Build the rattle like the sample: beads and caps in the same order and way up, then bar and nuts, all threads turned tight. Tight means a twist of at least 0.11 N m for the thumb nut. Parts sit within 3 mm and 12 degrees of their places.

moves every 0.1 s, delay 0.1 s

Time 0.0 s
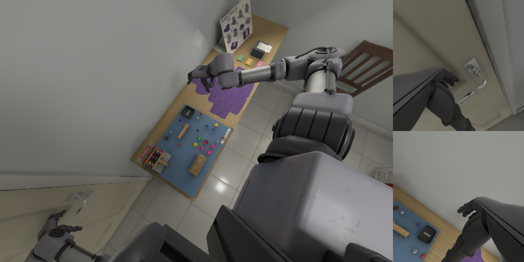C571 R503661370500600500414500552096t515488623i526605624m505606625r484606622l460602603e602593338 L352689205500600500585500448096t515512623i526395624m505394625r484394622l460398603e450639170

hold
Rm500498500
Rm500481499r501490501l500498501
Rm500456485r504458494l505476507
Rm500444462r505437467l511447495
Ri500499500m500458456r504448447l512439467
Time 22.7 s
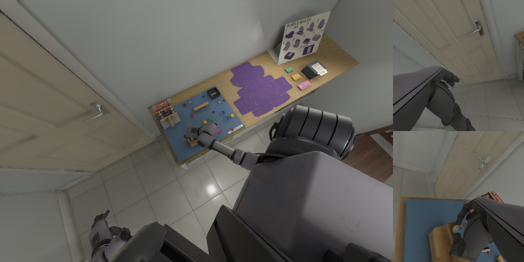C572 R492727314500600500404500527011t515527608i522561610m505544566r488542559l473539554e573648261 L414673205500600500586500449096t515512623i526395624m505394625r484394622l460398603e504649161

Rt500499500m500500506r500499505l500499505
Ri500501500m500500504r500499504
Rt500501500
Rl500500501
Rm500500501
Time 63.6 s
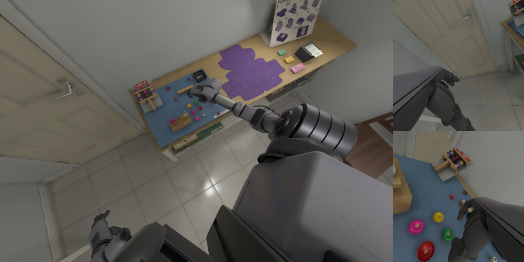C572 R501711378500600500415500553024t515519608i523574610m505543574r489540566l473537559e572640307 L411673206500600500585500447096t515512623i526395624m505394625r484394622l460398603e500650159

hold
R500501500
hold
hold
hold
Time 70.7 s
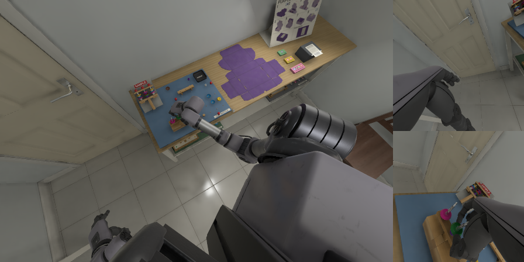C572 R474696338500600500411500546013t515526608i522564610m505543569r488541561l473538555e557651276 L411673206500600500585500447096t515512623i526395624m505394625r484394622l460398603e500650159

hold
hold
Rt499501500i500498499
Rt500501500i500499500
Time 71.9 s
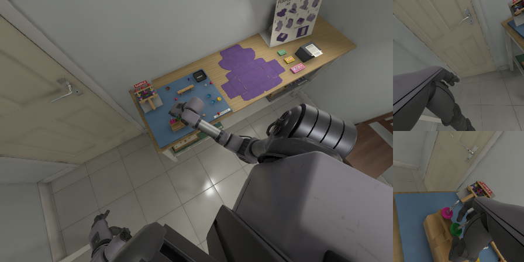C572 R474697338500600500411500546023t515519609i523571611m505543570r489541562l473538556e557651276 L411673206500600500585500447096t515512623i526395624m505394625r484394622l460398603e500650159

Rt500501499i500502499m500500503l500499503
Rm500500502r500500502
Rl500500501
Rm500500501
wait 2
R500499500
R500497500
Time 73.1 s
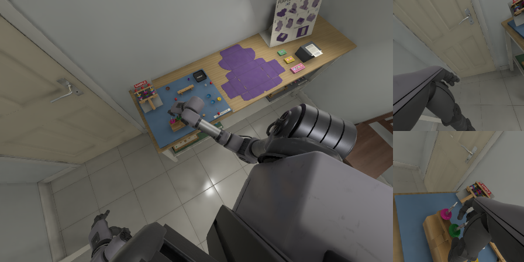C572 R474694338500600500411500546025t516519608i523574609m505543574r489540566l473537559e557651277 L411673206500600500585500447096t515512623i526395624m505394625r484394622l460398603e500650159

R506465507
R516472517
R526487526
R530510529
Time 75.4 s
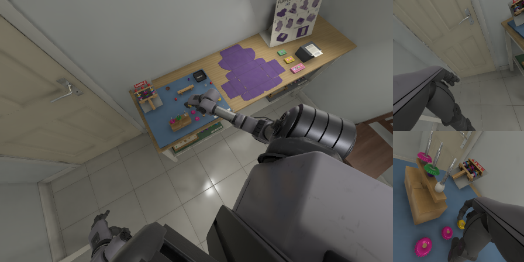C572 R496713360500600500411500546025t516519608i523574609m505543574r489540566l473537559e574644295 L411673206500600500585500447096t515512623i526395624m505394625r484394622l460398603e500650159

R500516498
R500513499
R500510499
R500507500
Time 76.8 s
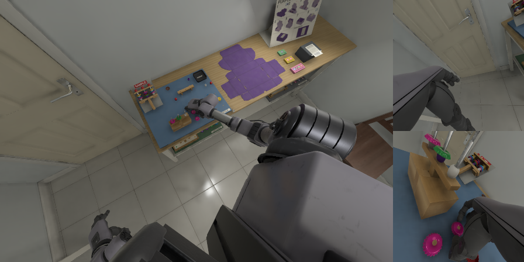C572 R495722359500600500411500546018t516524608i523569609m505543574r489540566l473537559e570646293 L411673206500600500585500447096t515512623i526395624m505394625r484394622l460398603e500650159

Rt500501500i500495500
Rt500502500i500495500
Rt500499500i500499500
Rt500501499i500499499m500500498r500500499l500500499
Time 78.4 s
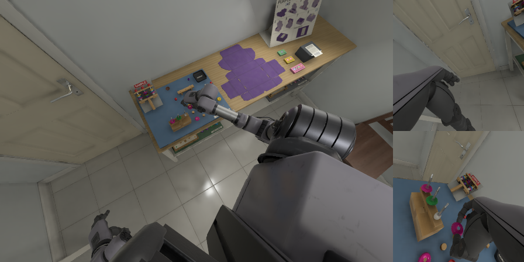C572 R489689353500600501410500544013t515526608i522564609m505543568r488541561l473539555e577644295 L411673206500600500585500447096t515512623i526395624m505394625r484394622l460398603e500650159

R489476489
R492486492500499500500
R494494494
R496498496
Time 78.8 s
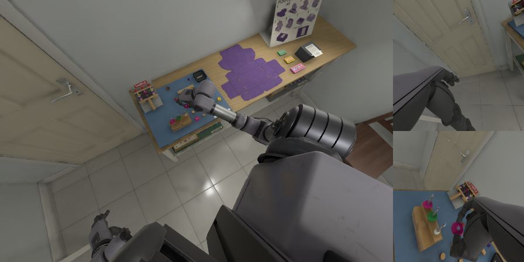C572 R486682349500600500410500543013t515526608i522564609m505543568r488541561l473539555e575645294 L411673206500600500585500447096t515512623i526395624m505394625r484394622l460398603e500650159

hold
hold
hold
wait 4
R498501495
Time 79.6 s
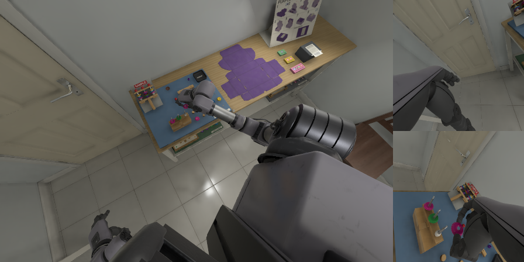C572 R485682348500600500409500543013t515526608i522564609m505543568r488541561l473539555e573645293 L411673206500600500585500447096t515512623i526395624m505394625r484394622l460398603e500650159

R495503490
R495504488
R496505491
R498506495
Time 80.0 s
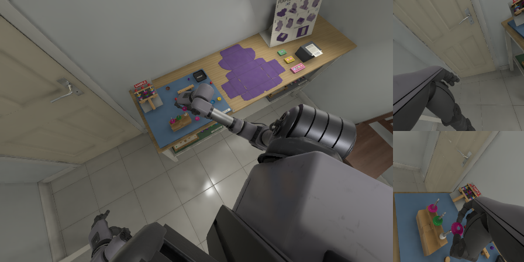C572 R483683345500600500410500543013t515526608i522564609m505543568r488541561l473539555e571647289 L411673206500600500585500447096t515512623i526395624m505394625r484394622l460398603e500650159

R499508498
R500509499
R500509500
R500509500
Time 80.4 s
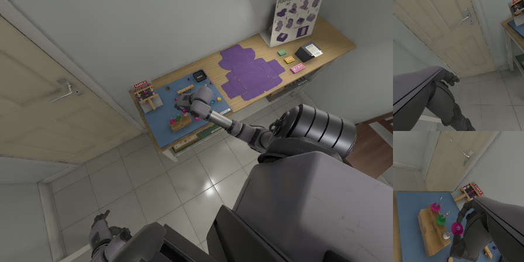C572 R483686344500600500409500542013t515526608i522564609m505543568r488541561l473539555e570648286 L411673206500600500585500447096t515512623i526395624m505394625r484394622l460398603e500650159

R500509500
R500508500
R500507500
R500504500
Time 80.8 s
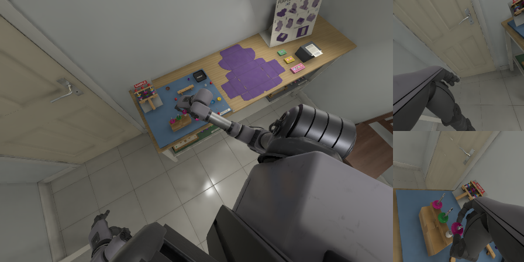C572 R483690344500600500409500542013t515526608i522564609m505543568r488541561l473539555e569648285 L411673206500600500585500447096t515512623i526395624m505394625r484394622l460398603e500650159

R500502500
R500501500
hold
hold
R500509500
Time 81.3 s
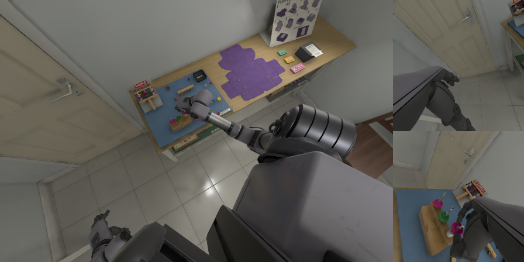C572 R483691344500600500409500543013t515526608i522564609m505543568r488541561l473539555e569648285 L411673206500600500585500447096t515512623i526395624m505394625r484394622l460398603e500650159

R500517500
R500516500
R500511500
R500506500
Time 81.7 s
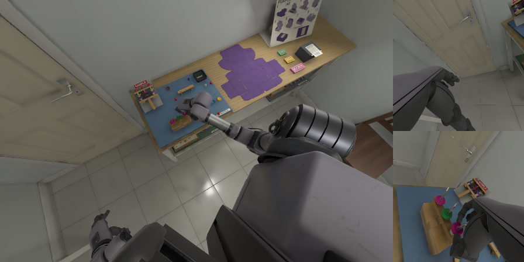C572 R483697344500600500409500543013t515526608i522564609m505543568r488541561l473539555e568649284 L411673206500600500585500447096t515512623i526395624m505394625r484394622l460398603e500650159

hold
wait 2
Ri500498499
Rt501500500i500499500
Rt500499500i500501500
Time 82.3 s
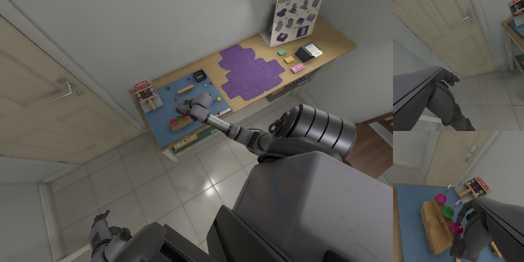C572 R483698344500600500409500543013t515526608i522564609m505543568r488541561l473539555e568649283 L411673206500600500585500447096t515512623i526395624m505394625r484394622l460398603e500650159

Ri500501500
Rt500498500i500501500
Rt500498500i500501500
Rt500495500i501505500
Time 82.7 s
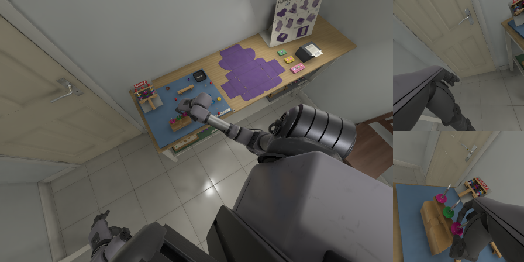C572 R483698344500600500409500543015t515524608i523566610m505543568r488541561l473539555e568649283 L411673206500600500585500447096t515512623i526395624m505394625r484394622l460398603e500650159

Rt500494501i501508500m500500503r500499503l500499502
Rt500497500m500500504r500499504l500499503
Rt500499500i500503500m500500504r500499504l500499503
Rm500500503l500500502
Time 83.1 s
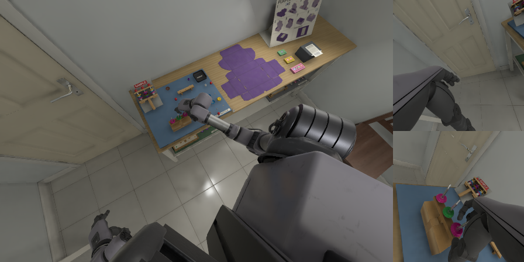C572 R483698344500600500409500543024t515519608i523573610m505543572r489540565l473537558e568649283 L411673206500600500585500447096t515512623i526395624m505394625r484394622l460398603e500650159

hold
Rr500500501l500500501
hold
R500499500
hold
R500498500
R500496500
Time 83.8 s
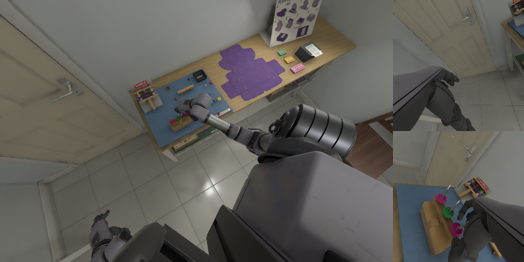C572 R483697344500600500409500543024t515519608i523573610m505543574r489540566l473537559e568649284 L411673206500600500585500447096t515512623i526395624m505394625r484394622l460398603e500650159

R501492501
R504489503
R513490509500504500500
R526496518500511500500
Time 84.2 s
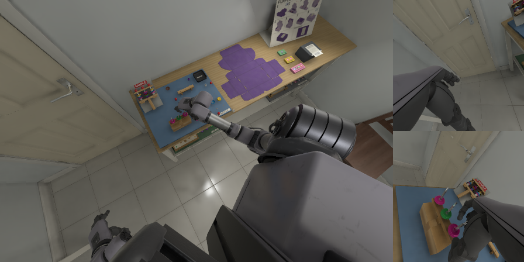C572 R484694344500600500410500543024t515519608i523573610m505543574r489540566l473537559e570648285 L411673206500600500585500447096t515512623i526395624m505394625r484394622l460398603e500650159

R537504525500520500500
R543510529500528500500
R544514530500533500500
R543517530500535500500
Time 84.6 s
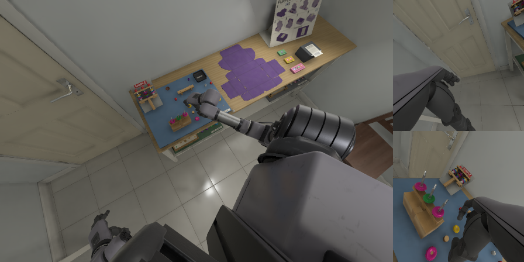C572 R501696355500600500429500570024t515519608i523573610m505543574r489540566l473537559e585643290 L411673206500600500585500447096t515512623i526395624m505394625r484394622l460398603e500650159

R542518529500534500500
R543519530501535499500
R542519529501534499500
R538518526501531500500
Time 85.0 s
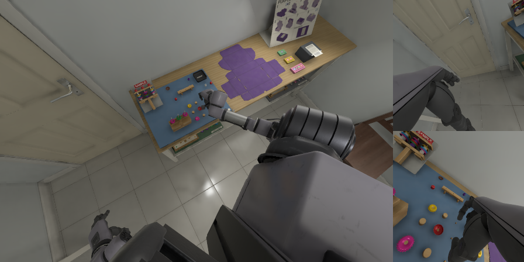C572 R519703368500600500472500596024t515519608i523573610m505543574r489540566l473537559e588640293 L411673206500600500585500447096t515512623i526395624m505394625r484394622l460398603e500650159

R532516521500525500500
R523512516500516499500
R513507510501507499500
R507504505
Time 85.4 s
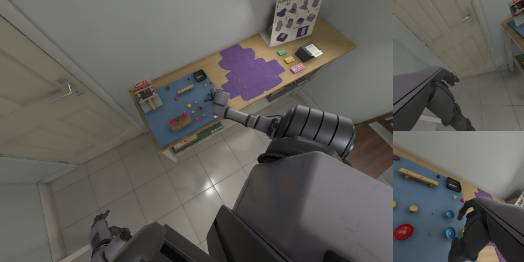C572 R531709375499600499502501600024t515519608i523573610m505543574r489540566l473537559e588639296 L411673206500600500585500447096t515512623i526395624m505394625r484394622l460398603e500650159

R505502502
R502501501
hold
hold
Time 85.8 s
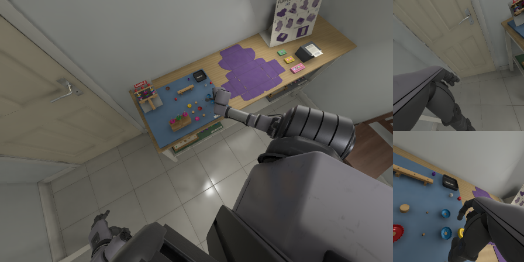C572 R533710377500600500503500600024t515519608i523573610m505543574r489540566l473537559e589639296 L411673206500600500585500447096t515512623i526395624m505394625r484394622l460398603e500650159

hold
hold
R498507500
R496514500
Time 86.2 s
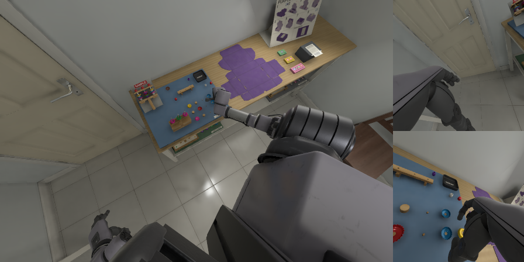C572 R533710377500600501503499600024t515519608i523573610m505543574r489540566l473537559e589639296 L411673206500600500585500447096t515512623i526395624m505394625r484394622l460398603e500650159

R495517499
R497516499
R499514500
R500511500
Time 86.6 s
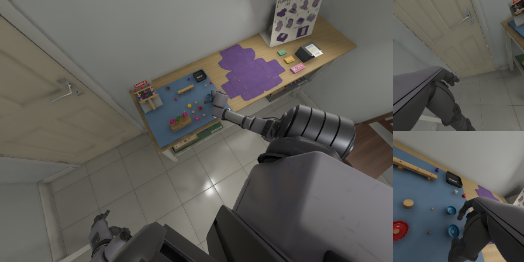C572 R531717377500600500503500600024t515519608i523573610m505543574r489540566l473537559e583642295 L411673206500600500585500447096t515512623i526395624m505394625r484394622l460398603e500650159

R500507500
R500504500
hold
hold
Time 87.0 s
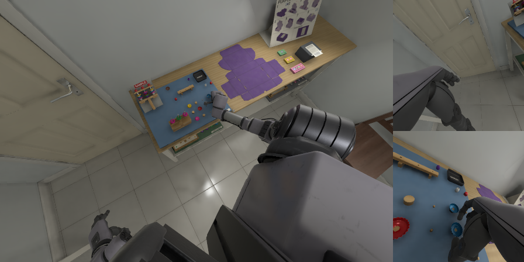C572 R531720377500600500503500600024t515519608i523573610m505543574r489540566l473537559e581643294 L411673206500600500585500447096t515512623i526395624m505394625r484394622l460398603e500650159

hold
hold
hold
R501500499
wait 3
Rt500502500i500498500
Rt500506500i500495500
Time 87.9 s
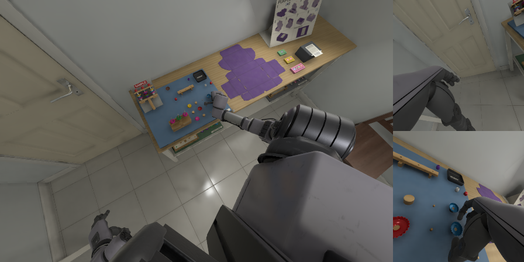C572 R531720376500600500503500600024t515519608i523573610m505543574r489540566l473537559e581643294 L411673206500600500585500447096t515512623i526395624m505394625r484394622l460398603e500650159

hold
Ri500495500
Ri500495500
Ri500495500
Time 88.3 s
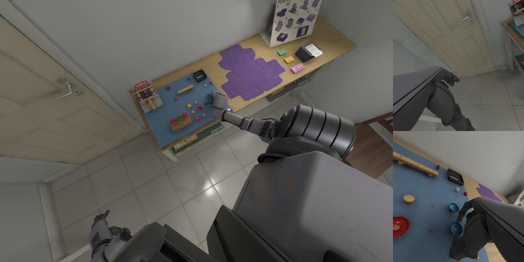C572 R531720376500600500503500600015t516525608i523567610m505543574r489540566l473537559e581643294 L411673206500600500585500447096t515512623i526395624m505394625r484394622l460398603e500650159

Rt500501500i500495500
Rt500498500i500499500
Rt500501499i500498499m500500498r500500498l500500499
R500499500m500500497r500500497l500500498
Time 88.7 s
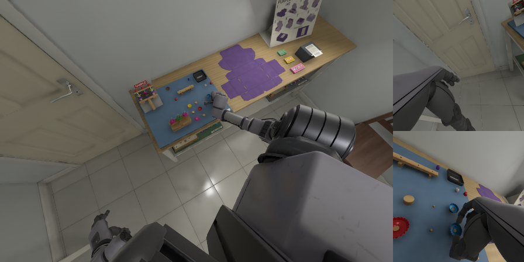C572 R531720377500600501503499600014t515524609i522564610m505543574r489540566l473537559e581643294 L411673206500600500585500447096t515512623i526395624m505394625r484394622l460398603e500650159

R500495500t500503500i500497499m500500497l500500497
R500490500t500502500m500500497r500500497
R498485499r500501498l500501498
R492478495m500501498r500501498
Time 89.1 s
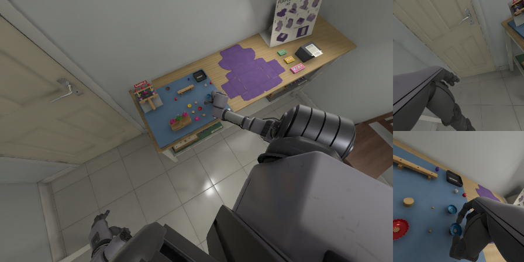C572 R531716376500600501503500600013t515525609i522564610m505543570r489540562l473538556e584642294 L411673206500600500585500447096t515512623i526395624m505394625r484394622l460398603e500650159

R485470490499498500500l500501499
R476466485499490500500
R470464482500481500500
R468467480500477500500
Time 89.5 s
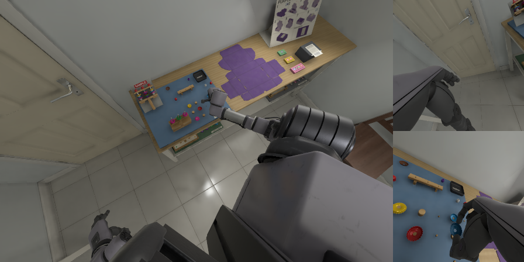C572 R523704372500600500493500600014t515525609i522564610m505544568r489541561l473539555e586641294 L411673206500600500585500447096t515512623i526395624m505394625r484394622l460398603e500650159

R466469478500477500500
R464471478499478500500
R462472477499477500500
R462475477500477500500
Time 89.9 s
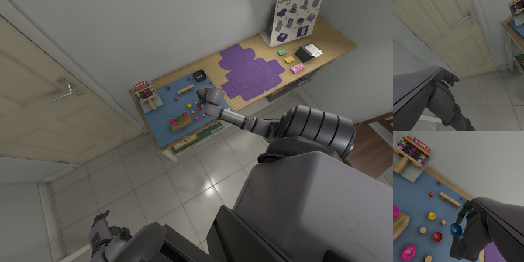C572 R508691362500600500460500592014t515525609i522564610m505544568r489541561l473539555e586642292 L411673206500600500585500447096t515512623i526395624m505394625r484394622l460398603e500650159

R460477475500477500500
R459480474499477500500
R459483474499477500500
R458487474500477500500
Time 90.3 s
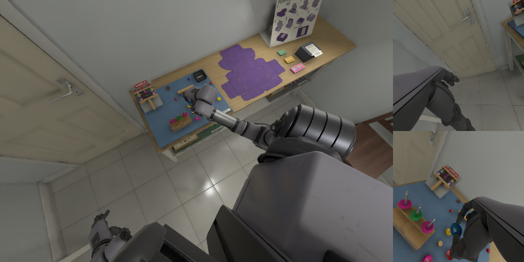C572 R491681352501600500431500573014t515525609i522564610m505544568r489541561l473539555e575646289 L411673206500600500585500447096t515512623i526395624m505394625r484394622l460398603e500650159

R458491474500478501500
R461497476499480501500
R466502479499483500500
R476505485500489500500
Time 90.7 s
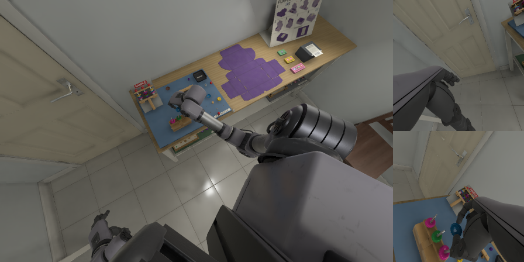C572 R473678342500600500412500548014t515525609i522564610m505544568r489541561l473539555e558650282 L411673206500600500585500447096t515512623i526395624m505394625r484394622l460398603e501650159

R485505490
R492504494
R495502497
R497501499500500500500
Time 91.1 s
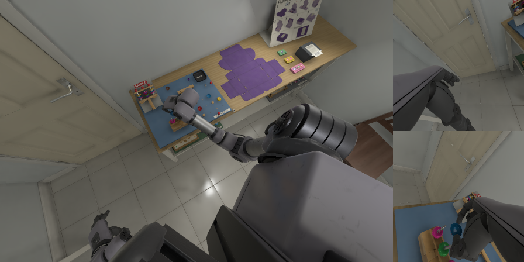C572 R467680337500600500409500542014t515525609i522564610m505544568r489541561l473539555e548651277 L411673206500600500585500447096t515512623i526395624m505394625r484394622l460398603e500650159

hold
hold
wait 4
R498501495
R496502490
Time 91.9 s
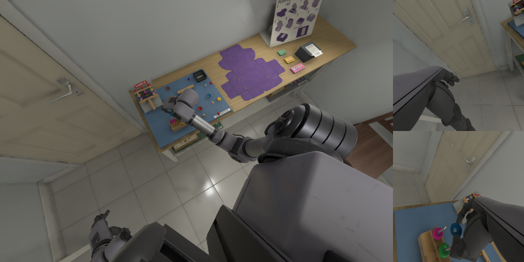C572 R466680337500600500409500542014t515525609i522564610m505544568r489541561l473539555e548651277 L411673206500600500585500447096t515512623i526395624m505394625r484394622l460398603e500650159

R495502488
R496502491
R498503496
R499505498
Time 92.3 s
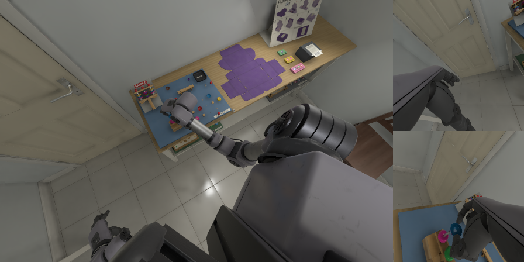C572 R464681333500600500409500542014t515525609i522564610m505544568r489541561l473539555e545651272 L411673206500600500585500447096t515512623i526395624m505394625r484394622l460398603e500650159

R500506499
R500506500
R500507500
R500509500
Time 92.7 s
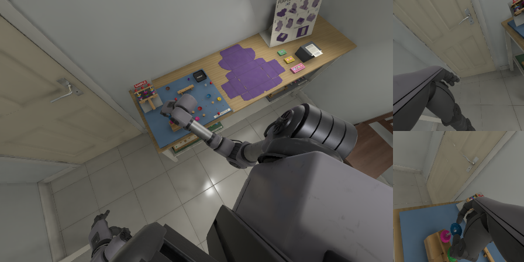C572 R464684333500600500409500542014t515525609i522564610m505544568r489541561l473539555e546651271 L411673206500600500585500447096t515512623i526395624m505394625r484394622l460398603e500650159

R500509500
R500507500
R500504500t501503498
hold
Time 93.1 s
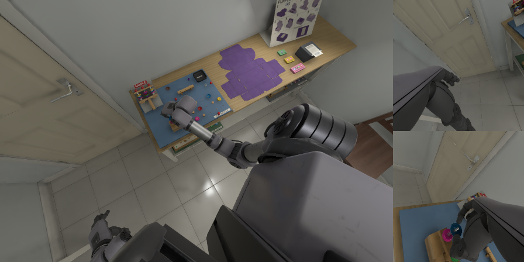C572 R464687333500600500409500542014t515525609i522564610m505544568r489541561l473539555e546651271 L411673206500600500585500447096t515512623i526395624m505394625r484394622l460398603e500650159

R500501500
hold
hold
hold
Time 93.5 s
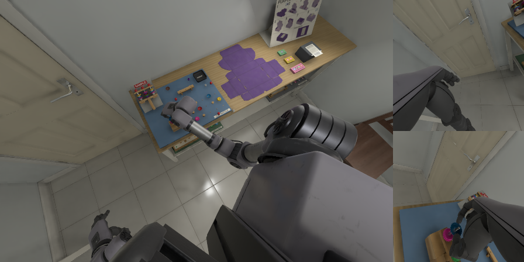C572 R464687333500600500409500542013t516526608i522564610m505544568r489541561l473539555e546651271 L411673206500600500585500447096t515512623i526395624m505394625r484394622l460398603e500650159

R500508500
R500516500
R500516500
R500511500t500501499
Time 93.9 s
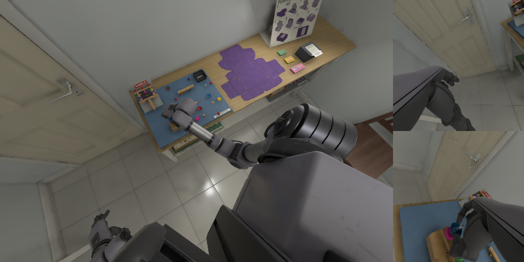C572 R464692333500600500409500542013t516526608i522564610m505544568r489541561l473539555e547651271 L411673206500600500585500447096t515512623i526395624m505394625r484394622l460398603e500650159

R500506500
hold
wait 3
Ri500497499
Rt500501500i500499500
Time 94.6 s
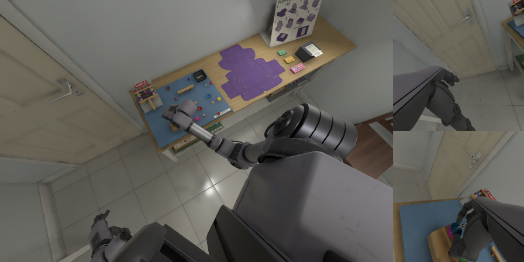C572 R464694333500600500409500542014t516526608i522564610m505544568r489541561l473539555e547651271 L411673206500600500585500447096t515512623i526395624m505394625r484394622l460398603e500650159

Rt500499500i500501500
hold
Rt500498500i500502500
Rt500496500i501505500m500500502r500499502l500499502
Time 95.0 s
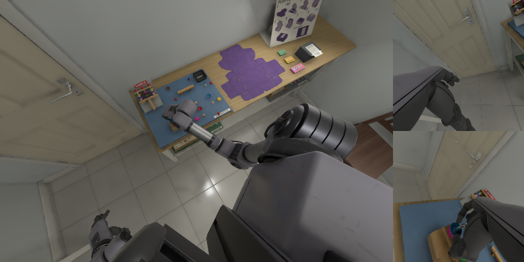C572 R464694333500600500409500542014t516525608i522565610m505544568r489541561l473539555e547651271 L411673206500600500585500447096t515512623i526395624m505394625r484394622l460398603e500650159

Rt500493501i501508499m500499504r500499504l500499503
Rt500495500m500499505l500499503
Rt500498500r500500503l500500502
hold
